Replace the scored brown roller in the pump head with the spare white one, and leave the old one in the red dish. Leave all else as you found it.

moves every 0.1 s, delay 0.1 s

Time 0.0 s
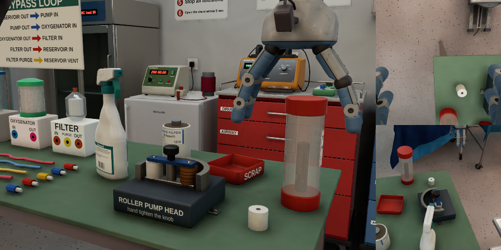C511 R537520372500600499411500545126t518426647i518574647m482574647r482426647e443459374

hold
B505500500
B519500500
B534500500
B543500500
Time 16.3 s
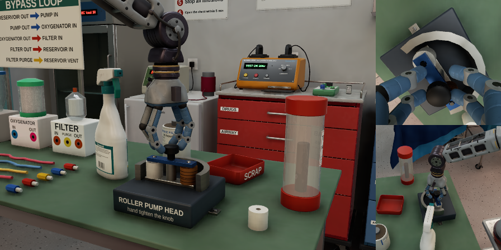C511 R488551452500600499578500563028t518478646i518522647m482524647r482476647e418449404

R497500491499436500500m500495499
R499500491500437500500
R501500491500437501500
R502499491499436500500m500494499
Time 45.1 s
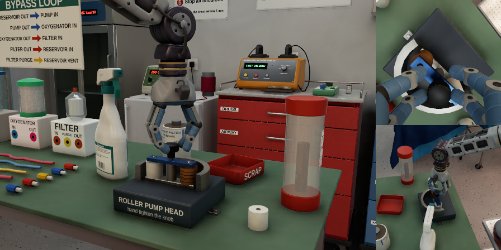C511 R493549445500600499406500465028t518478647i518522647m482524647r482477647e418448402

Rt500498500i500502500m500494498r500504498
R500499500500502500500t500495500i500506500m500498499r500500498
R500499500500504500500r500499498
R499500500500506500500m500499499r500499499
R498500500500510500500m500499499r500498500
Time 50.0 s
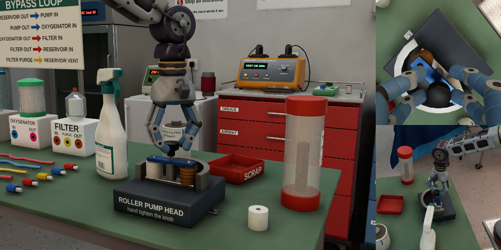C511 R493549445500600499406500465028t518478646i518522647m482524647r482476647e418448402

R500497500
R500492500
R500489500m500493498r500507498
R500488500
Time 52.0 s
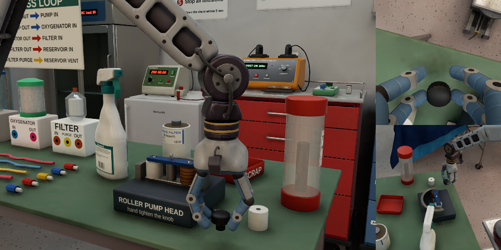C511 R515574403500600499402500518028t518478646i518522647m482523647r482477646e439454395

R500509500
R500507500m500490498
R500505500
Rr500509498
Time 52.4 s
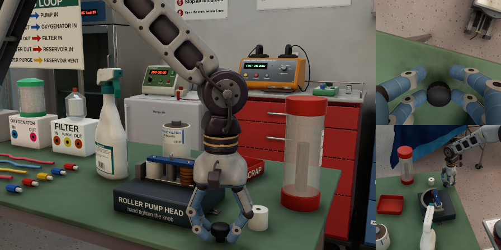C511 R515578403500600499402500518028t518478646i518522647m482523647r482477646e443455396

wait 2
Rt500497501i500503500m500492498r500506499
Rt500494501i500506500m500497498r500502499
Rt500492500i500508500m500500498r500499499
Rm500501499r500497499
Rm500502499r500497499
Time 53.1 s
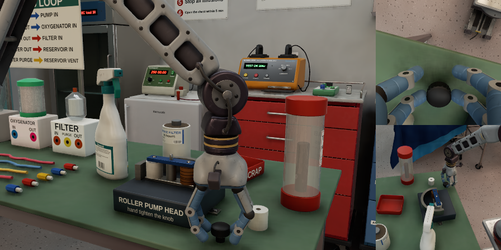C511 R515579403500600499402500518039t518472647i518527647m482524646r482476646e443456396

Rm500503500r500496500
R500499500m500505501r500496501
R500494500r500496501
R500485500m500503501
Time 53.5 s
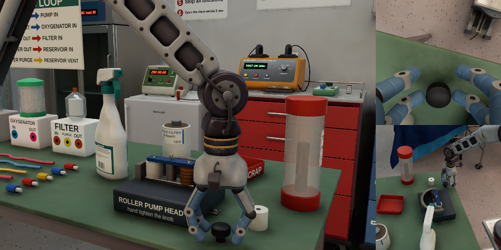C511 R515579403500600499402500518045t518469647i518531647m482526645r482473646e443456396

R500470500
R500457500
R499449501
R498447505500502500500m500501500
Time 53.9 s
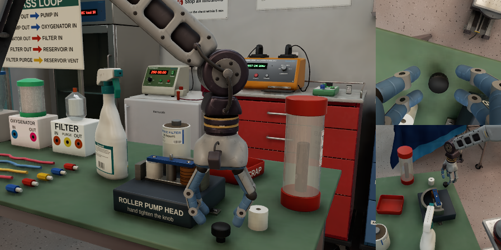C511 R515568403500600499402500518045t518469647i518531647m482530646r482470646e437453395

R493452515500511500500
R487461525500522500500
R483476534500536500500
R480489539501546500500
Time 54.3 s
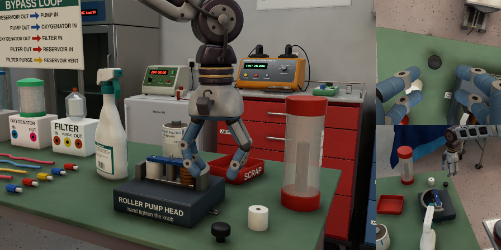C511 R512548408501600499405501532045t518469647i518531647m482530646r482470646e426449395

R479498542501551500500
R479499542501552500500
R479500542501553501500
R479500542501553501500
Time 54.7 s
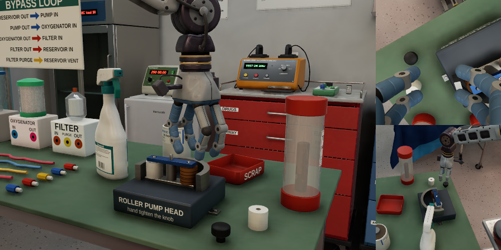C511 R503545425501600499447502585045t518469647i518531647m482531646r482470646e420448398

R479501542501553500500
R479502541501552500500
R481507536501545500500
R487517525501530500500
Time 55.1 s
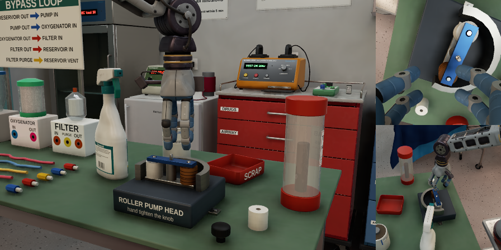C511 R495546442501600499518501598045t518469647i518531647m482531646r482470646e417448401

R493524514501515500500
R498523505
R499518502500501501500
R500515500
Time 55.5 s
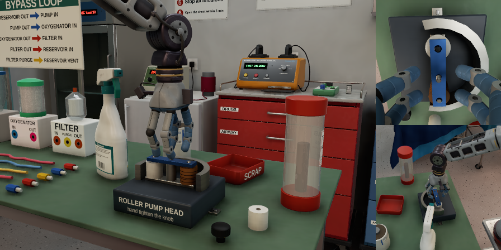C511 R491554449501600499545500589046t518469647i518531647m482531646r482470646e419449404

R500514500
hold
hold
hold
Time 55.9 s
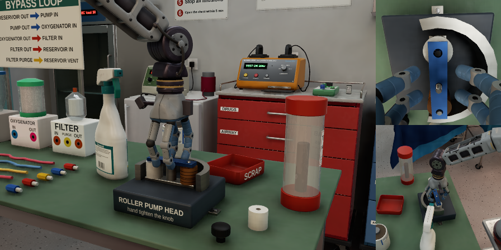C511 R491559449500600499545501589046t518469647i518531647m482531646r482470646e422450405

hold
Rt500501500i500499500m500499500r500501500
Rt500504500i500495500m500496500r500504500
Rt500508500i500492500m500492500r500508500
Rt500510500i500489500m500490500r500510500
Rt500511500i500489500m500489500r500511500
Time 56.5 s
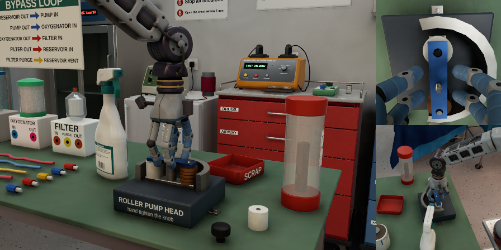C511 R491559449500600499545501589034t518475647i518525647m482525646r482475646e422450405

Rt500503499i500495499m500496499r500504499
Rt500501500i500499500m500500501r500500501
Rt500502500i500497499m500498500r500502500
Rt500506499i500492498m500493498r500507498
Rt500509497i500487496m500487496r500513496
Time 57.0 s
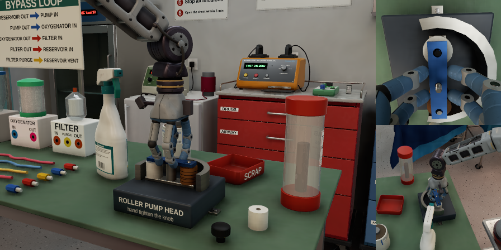C511 R491559449500600499545501589022t518481647i518519647m482520647r482480647e422450405

Rt500510496i500486495m500487495r500513495
R500495500
R500489500t500509497
R500484500
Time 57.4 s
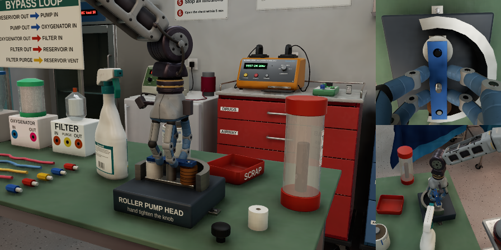C511 R491558449500600499545501589018t518483646i518517646m482517646r482483646e422449405

R500484500i500486495
R500484500
R501484501
R505488509
